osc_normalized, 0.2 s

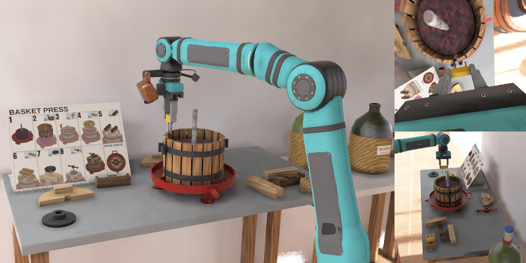R 748 129 279, -1 -1 -100, -99 15 1, 43. Base. Camera -640 972 660, 80 -55 -26, -56 -83 4

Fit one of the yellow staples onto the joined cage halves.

[0.046, 0.040, -0.095, 0.000, 0.000, 0.000, 0.40, 0.000, 0.000, 0.000]
